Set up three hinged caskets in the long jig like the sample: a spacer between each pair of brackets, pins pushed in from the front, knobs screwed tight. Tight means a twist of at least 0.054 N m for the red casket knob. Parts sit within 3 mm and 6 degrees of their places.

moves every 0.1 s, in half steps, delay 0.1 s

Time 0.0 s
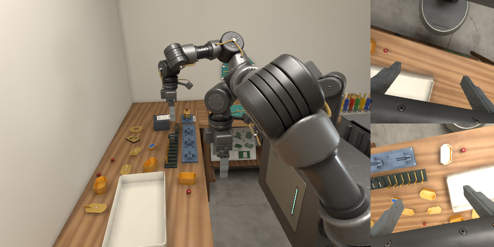C525 R481610501500600500506500400110e544538508 L521610402500600500506500400110e533532338

hold
R500498500 L500498500
R500490500e500490500 L500490500e500490500
R500480500e500480500 L500480500e500480500
R501468498e500468500 L500470500e498468499
R501460498e499460502 L501462498e498460499
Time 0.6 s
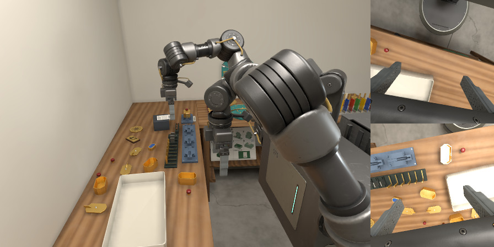C525 R481608501500600500506500400110e544537508 L521608402500600500506500400110e533531338

R501450498e500452500 L501450498e500452500
R500442500e501448496 L501442498e504446499
R500440500e502446494 L502440501e506446500
R500442500e502446494 L502442501e506448500
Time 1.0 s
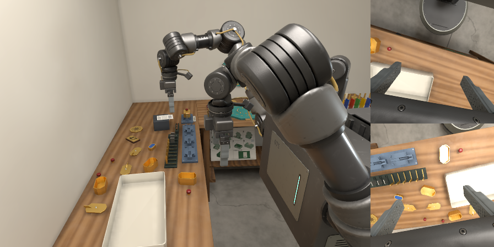C525 R481598501500600500506500400110e544528508 L521598402500600500506500400110e533522338

R502448501e501450498 L500448500e502450501
R500452500e500452500 L500450500e500452500
R500454500e499454502 L500454500e498452499
R500454500e500452500 L500454500e498452499
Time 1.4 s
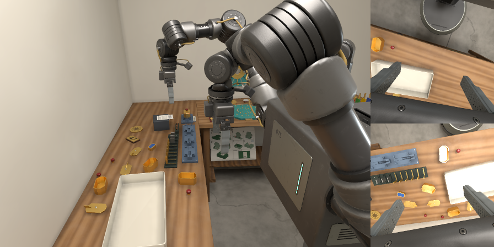C525 R481588501500600500506500400110e545518507 L521588402500600500506500400110e534513338

R501452498e500452500 L501452498e500452500
R501452498e500452500 L501452498e500452500
R501450498e500452500 L500450500e502452501
R500452500e500452500 L500452500e500452500
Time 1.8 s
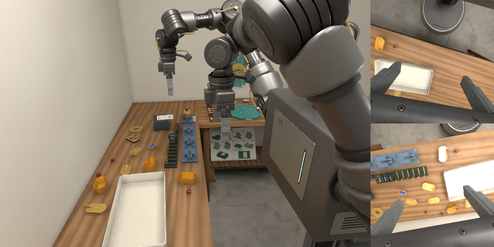C525 R481579501500600500506500400110e545509507 L521579402500600500506500400110e534504338

R500450500e500452500 L500452500e500452500
R500454500e499454502 L500454500e498454499
R500452500e500452500 L500452500e500452500
R500452500e500452500 L500452500e500452500
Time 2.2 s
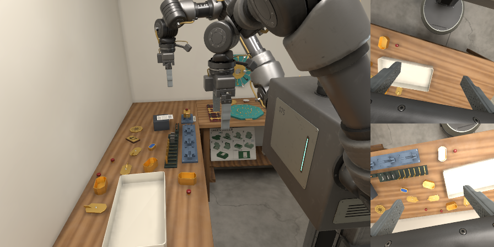C525 R481570501500600500506500400110e545500507 L521570402500600500506500400110e534495338

R500450500e500450500 L501452498e500452500
R501452498e500452500 L501452498e498452499
R500452500e500452500 L501450498e500452500
R500454500e499454502 L500454500e500454500
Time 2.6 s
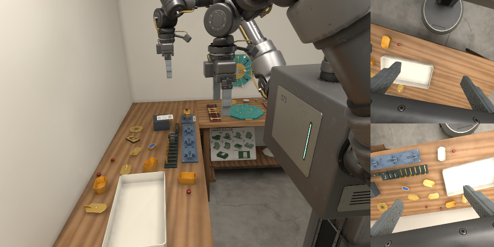C525 R481561501500600500506500400110e544491507 L521561402500600500506500400110e534486338

R500454500e499454502 L500456500e500454500
R502454499e500452500 L500454500e500454500
R502454499e502452501 L500452500e500452500
R500454500e499454502 L502454501e498454499
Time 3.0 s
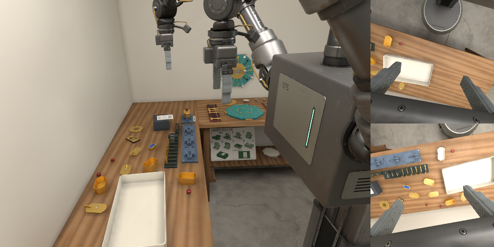C525 R481553501500600500506500400110e544482507 L521553402500600500506500400110e534477338

R500460500e498458506 L502462499e494456500
R500470500e498466508 L501472498e492464500
R500482500e498478506 L498482499e494478500
Re499490502
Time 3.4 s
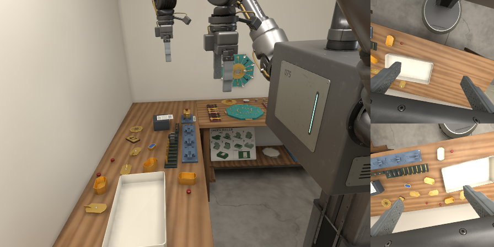C525 R481546501500600500506500400110e544474508 L521546402500600500506500400110e533469338

hold
hold
R501498498
hold
hold
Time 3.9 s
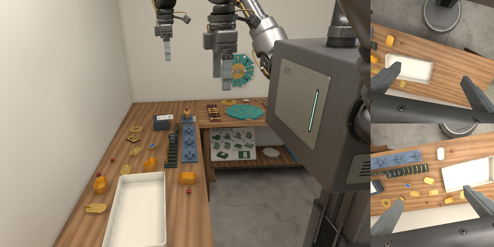C525 R481545501500600500506500400110e544473508 L521545402500600500506500400110e532467338

B500500498
B500500492
B500500484
B500500476
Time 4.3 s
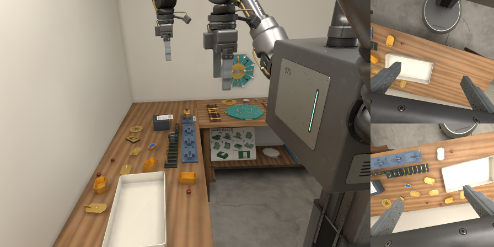C525 R481545502500600500506500400110e545473508 L521545403500600500505500400110e532467338

R503500503 L503498503 B500500469
B500500462
R503500503 B500500455
B500500449
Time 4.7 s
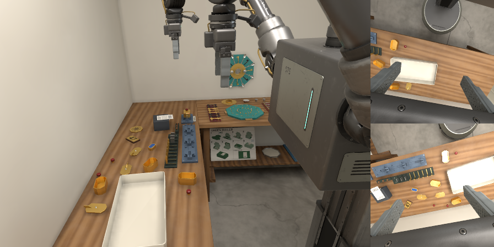C525 R491545511500600500497500400110e555473513 L522545409500600500497500400110e528467344

R502498501 B500500443
R502498501 L502500501 B500500437
B500500432
B500500427
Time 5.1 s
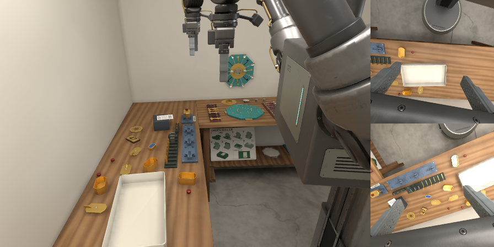C525 R512545527500600500481500402110e575473518 L526545421500600500481500402110e521467356

B500500423
B500500418
R502498499 B500500416
B500500413
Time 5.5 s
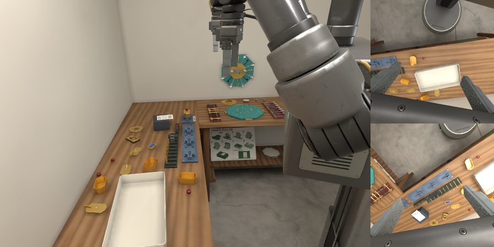C525 R538545541500600500463500407110e603473521 L533545435500600500463500407110e515467374

B500500413
R502500499 B500500411
B500500410
B500500411
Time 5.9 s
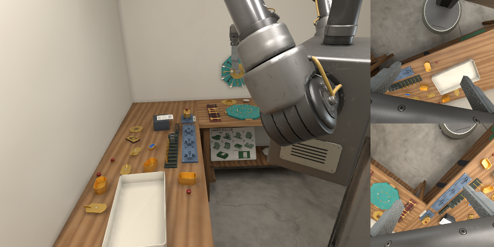C525 R577545552500600500442500419110e635473516 L546545450500600500441500419110e513467395

L500500500 B500500411
B500500413
B500500416
B500500419
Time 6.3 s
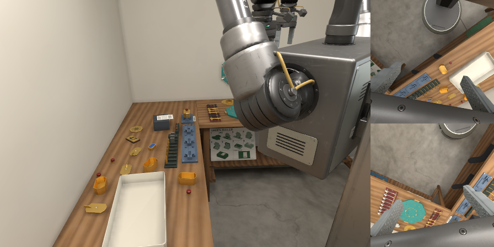C525 R623545551500600500421500438110e665473503 L564545463500600500421500439110e517467417

B500500422
B500500426
R498498499 B500500431
B500500436
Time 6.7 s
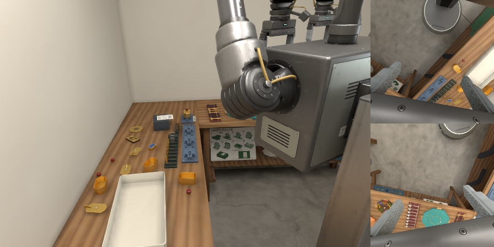C525 R658545542500600500409500458110e688473485 L581545469500600500409500458110e525467435

B500500441
R496500499 B500500449
B500500455
L496498499 B500500462
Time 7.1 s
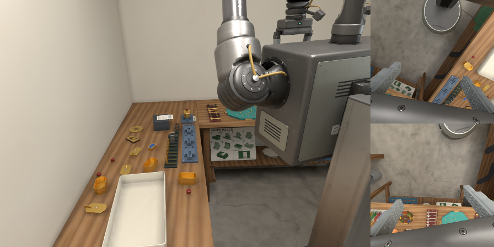C525 R683545530500600500403500474110e703473469 L595545471500600500403500474110e533467447

B500500468
R498498501 B500500476
B500500483
R495498503 L496500499 B500500490
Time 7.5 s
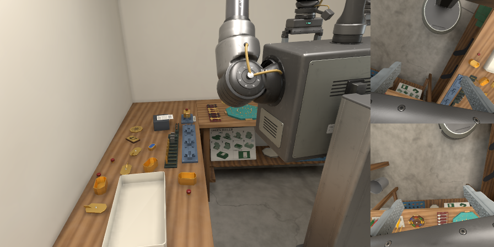C525 R696545521500600500401500483110e709473459 L602545471500600500401500483110e539467453

R496500501 B502500497
B508500500
B516500501
L498502506 B526500501
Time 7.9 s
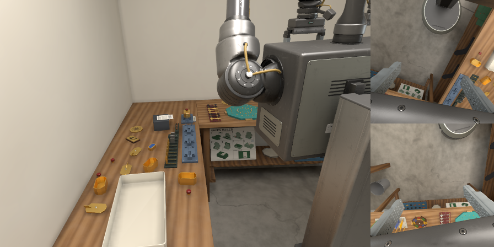C525 R697545520500600500401500485110e710473458 L603545471500600500401500485110e539467455

B535500500
B543500500
B550500500
B557500500
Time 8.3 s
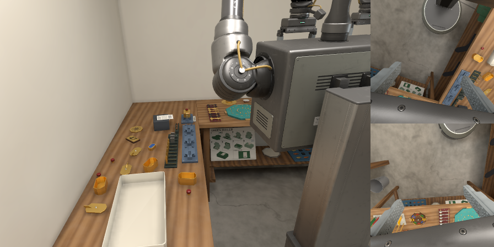C525 R695545533500600500401500485110e708473471 L601545484500600500401500485110e537467468

B562500499
B567500499
B570500499
B573500499
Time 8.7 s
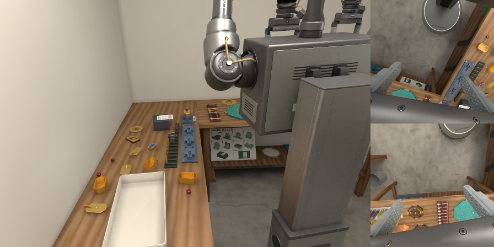C525 R692545555500600500401500485110e704473496 L598545506500600500401500485110e534467493

B573500499
B575500500
B574500500
B572500499
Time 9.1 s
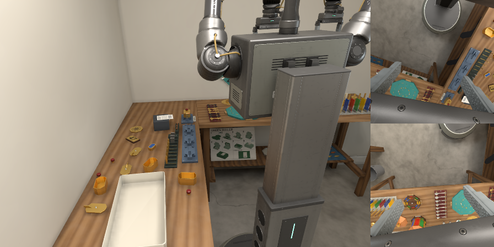C525 R687545588500600500401500485110e700473526 L593545539500600500401500485110e529467523

B568500499
B564500499
B558500500
B553500500
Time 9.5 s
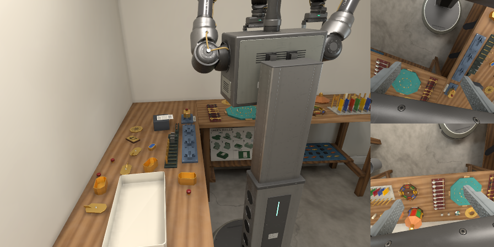C525 R684545614500600500401500485110e696473553 L589545565500600500401500485110e525467551

B545500500
B538500499
B529500499
B519500500
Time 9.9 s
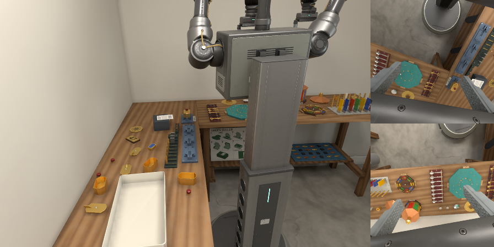C525 R681545634500600500401500485110e693473573 L586545585500600500401500485110e522467570

B510500500
B504500502
B500500507
B499500515
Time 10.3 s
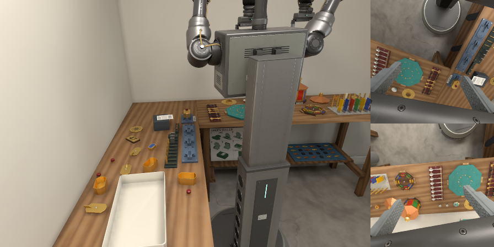C525 R680545641500600500401500485110e692473578 L585545593500600500401500485110e522467575

B500500523
R495500505 B500500531
B500500538
L495500503 B500500545
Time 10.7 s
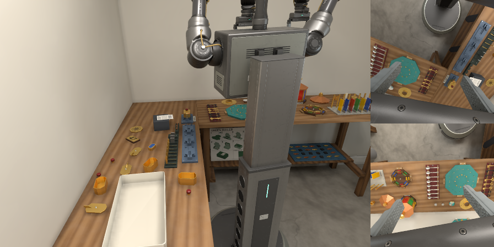C525 R674545644500600500402500481110e689473584 L582545591500600500402500481110e518467572

B500500551
R499498498 B500500558
B500500564
B500500569
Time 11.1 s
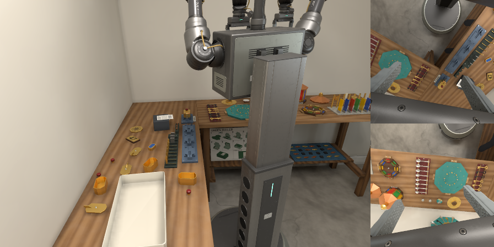C525 R652545658500600500406500466110e677473599 L569545591500600500406500466110e510467562

B500500574
R496500501 B500500578
L499500498 B500500582
B500500585
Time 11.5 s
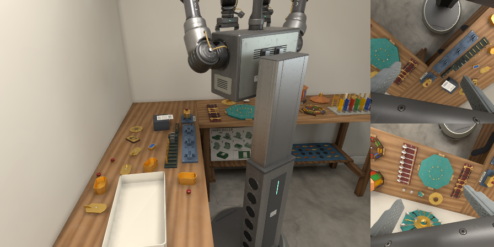C525 R621545670500600500415500447110e657473617 L553545587500600500415500447110e502467546

B500500587
B500500587
B500500589
B500500588
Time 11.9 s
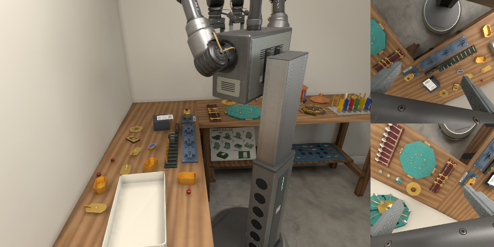C525 R586545674500600500428500430110e629473632 L538545579500600500428500430110e496467526

B500500589
B500500586
B500500586
B500500582
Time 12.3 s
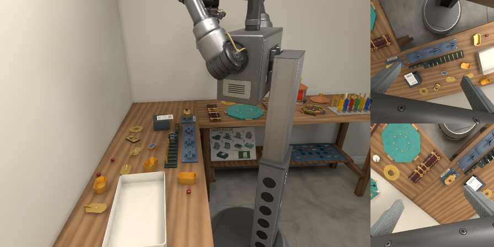C525 R541545669500600500451500413110e598473640 L521545564500600500451500413110e495467504

B500500578
B500500574
B500500569
B500500563
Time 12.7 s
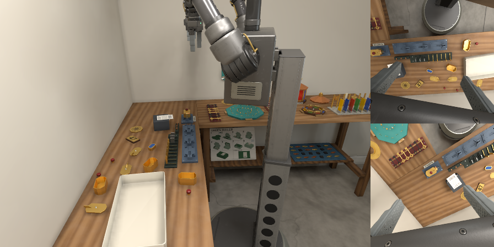C525 R510545658500600500469500405110e568473641 L512545551500600500469500405110e499467485

R504500501 B500500557
B500500552
B500500545
B500500538
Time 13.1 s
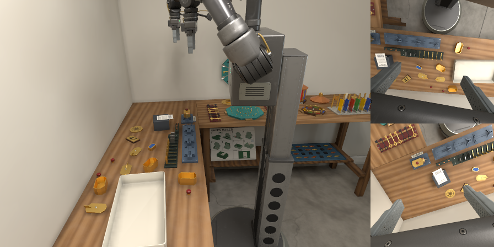C525 R486545643500600500487500401110e547473637 L506545538500600500486500401110e505467471

B500500530
B500500523
L501500502 B500500515
R503500503 B500500507
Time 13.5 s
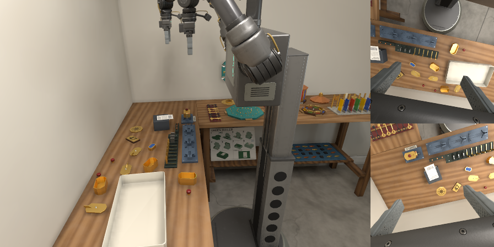C525 R472545631500600500498500400110e536473633 L504545530500600500497500400110e510467464

hold
hold
hold
hold
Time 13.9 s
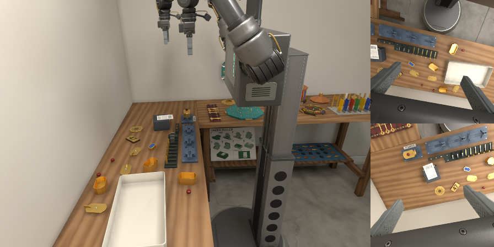C525 R471545630500600500499500400110e535473633 L504545529500600500499500400110e510467464

hold
hold
R502500501
R506502508498502501500
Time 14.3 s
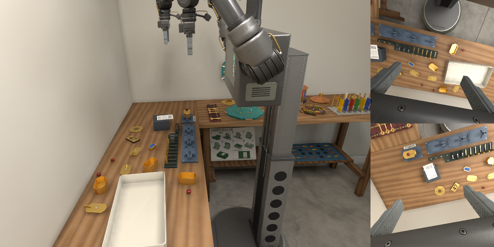C525 R471545630500600500499500400110e535473633 L504545529500600500499500400110e510467464

R512504518498504501500
R518508527495508503500
R524514535493512504500e537514532
R530520543490514506500e549520542
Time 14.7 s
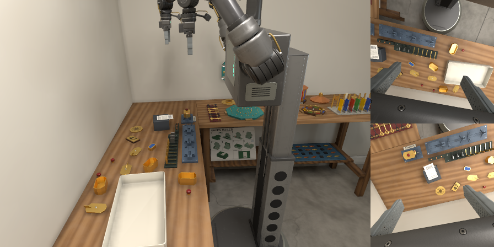C525 R473546633499600498497498400110e537474636 L504545529500600500499500400110e510467464

R537528547486516507500e555526549
R543538548483516508500e561538559
R546550545480518507500e566550565
R546564539475518508500e569566569
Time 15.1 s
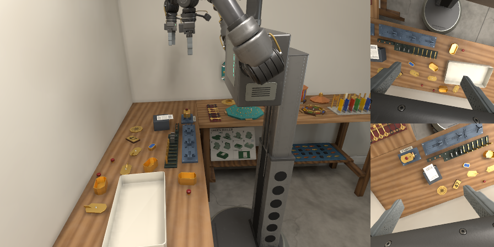C525 R479551641494599490487489401110e547479645 L504545529500600500499500400110e510467464

R544576528473518508500e567578569
R538588512469516507500e562592570
R532598490466512506500e555606568
R524608471462512505500e545622565
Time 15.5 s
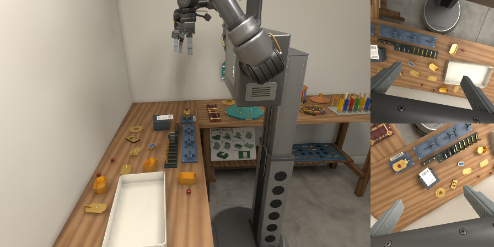C525 R487564647487596474477472407110e560493658 L504545529500600500499500400110e510467464

R514618460464514503500e532634558
R507630458468518498500e516642550
R499638448471518491500e496644540
R491640432472514487500e474642528
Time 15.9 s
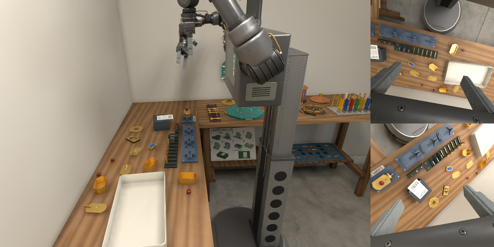C525 R491586641482587454469451419110e567518669 L504545529500600500499500400110e510467464

R483638407475510483500e452638517
R478630387480504482500e436634506
R476618368484498481500e417622493
R473602357490492483500e400606480
